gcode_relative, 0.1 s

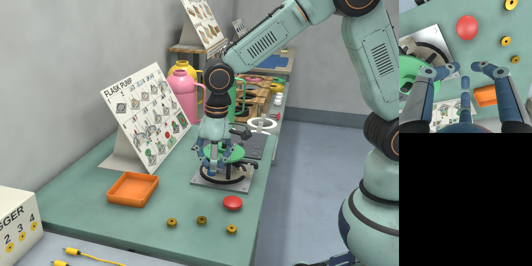R 412 126 107, 1 1 -100, 73 68 1, 25, tips 0 -21 146, 18 10 146, -18 10 146. Base. Camera 222 915 568, 26 -87 -41, -96 -29 1

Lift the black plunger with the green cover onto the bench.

G91 G1 X0.4 Y-22.7 Z8.0 A-0.1 B0.1 C-1.3 S26.5
M100 (thumb) 0.0 -1.1 0.4
